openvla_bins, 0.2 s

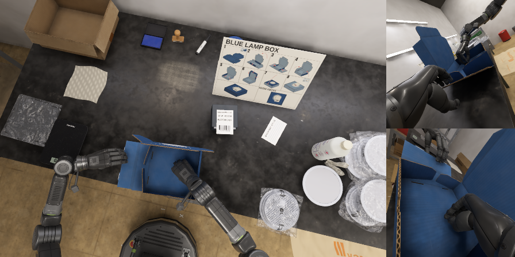R -71 192 1082, -16 5 99, -65 -75 -7, 0, tips 14 49 120, 23 49 125, 4 49 124, -13 51 122, -27 53 109. L -327 152 1053, 58 8 81, -80 28 54, 50, tips 15 -14 124, 21 -79 125, 4 -79 125, -12 -80 121, -28 -82 109. Base. Camera 1113, 0 -23 -97

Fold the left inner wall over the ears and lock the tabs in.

128 128 128 128 128 128 0 129 129 128 128 128 128 128 128 128 128 128 128 128 128 128 128 128 127 128 128 128 132 128 128 128 128 128 128 128 128 128 128 128 128 128 128 128 128 128 128
